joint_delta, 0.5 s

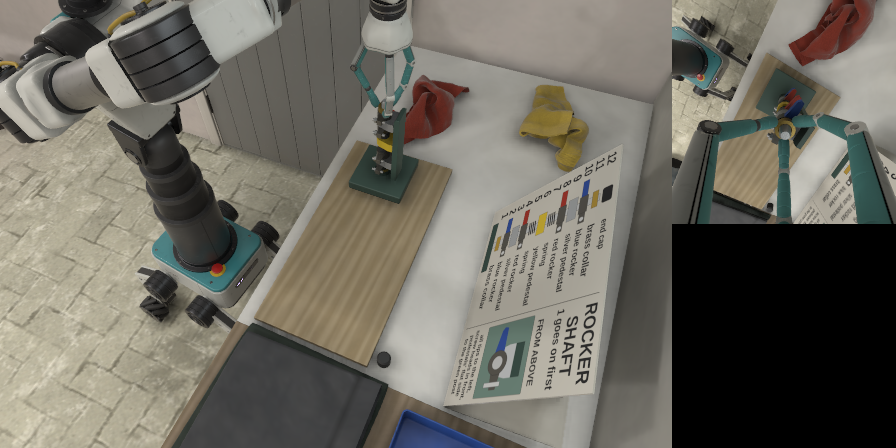R joints 125 -4 -98 89 120 -82 81, 494 204 228, 0 0 -100, 99 12 0, 23, tips 0 -16 199, 15 10 199, -17 10 199. Torso joints 281. Camera 843 -463 937, -33 45 -83, 85 53 -5

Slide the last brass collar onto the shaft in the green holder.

R500500500501500501500512t500492500i506503500m494504500
